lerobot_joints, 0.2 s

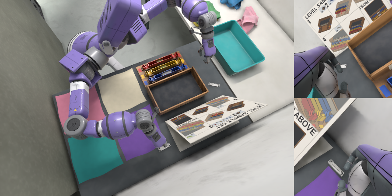R joints 144 49 -94 98 69 -78 62, 637 -220 75, -1 0 -100, 98 -20 -1, 16, tips 17 25 106, 17 69 108, 6 44 74, -10 40 66. L joints -6 113 59 95 107 -63 -5, 576 323 132, 2 5 -100, -88 48 0, 14, tips 17 -26 106, 17 -67 108, 6 -44 74, -10 -40 66. Torso joints 212. Base. Camera 599 -318 933, -16 27 -95, 80 60 4
{"right_j1.pos": 144.4, "right_j2.pos": 49.5, "right_j3.pos": -94.2, "right_j4.pos": 98.2, "right_j5.pos": 68.9, "right_j6.pos": -78.0, "right_j7.pos": 62.3, "right_grip.pos": 17, "right_thumb_x.pos": 17.3, "right_thumb_y.pos": 25.0, "right_thumb_z.pos": 106.2, "right_index_x.pos": 17.1, "right_index_y.pos": 68.9, "right_index_z.pos": 107.6, "right_middle_x.pos": 6.3, "right_middle_y.pos": 43.7, "right_middle_z.pos": 74.4, "right_ring_x.pos": -9.7, "right_ring_y.pos": 40.1, "right_ring_z.pos": 66.2, "left_j1.pos": -5.7, "left_j2.pos": 113.0, "left_j3.pos": 58.9, "left_j4.pos": 95.2, "left_j5.pos": 106.9, "left_j6.pos": -62.8, "left_j7.pos": -4.5, "left_grip.pos": 15, "left_thumb_x.pos": 17.0, "left_thumb_y.pos": -26.1, "left_thumb_z.pos": 106.5, "left_index_x.pos": 17.1, "left_index_y.pos": -67.2, "left_index_z.pos": 108.1, "left_middle_x.pos": 6.5, "left_middle_y.pos": -43.8, "left_middle_z.pos": 73.9, "left_ring_x.pos": -10.0, "left_ring_y.pos": -40.2, "left_ring_z.pos": 66.0, "t1.pos": 211.6, "forward.pos": 0.0, "left.pos": 0.0, "turn_left.pos": 0.0}

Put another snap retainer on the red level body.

{"right_j1.pos": 141.8, "right_j2.pos": 46.3, "right_j3.pos": -95.4, "right_j4.pos": 91.1, "right_j5.pos": 64.9, "right_j6.pos": -78.4, "right_j7.pos": 67.5, "right_grip.pos": 17, "right_thumb_x.pos": 17.3, "right_thumb_y.pos": 25.1, "right_thumb_z.pos": 105.8, "right_index_x.pos": 16.9, "right_index_y.pos": 68.9, "right_index_z.pos": 107.8, "right_middle_x.pos": 6.3, "right_middle_y.pos": 43.8, "right_middle_z.pos": 74.5, "right_ring_x.pos": -9.7, "right_ring_y.pos": 40.1, "right_ring_z.pos": 66.4, "left_j1.pos": -5.7, "left_j2.pos": 113.0, "left_j3.pos": 58.9, "left_j4.pos": 95.3, "left_j5.pos": 106.9, "left_j6.pos": -62.8, "left_j7.pos": -4.5, "left_grip.pos": 15, "left_thumb_x.pos": 17.0, "left_thumb_y.pos": -26.1, "left_thumb_z.pos": 106.5, "left_index_x.pos": 16.9, "left_index_y.pos": -67.9, "left_index_z.pos": 108.3, "left_middle_x.pos": 6.5, "left_middle_y.pos": -44.0, "left_middle_z.pos": 73.4, "left_ring_x.pos": -10.0, "left_ring_y.pos": -40.2, "left_ring_z.pos": 66.1, "t1.pos": 211.6, "forward.pos": 0.0, "left.pos": 0.0, "turn_left.pos": 0.0}
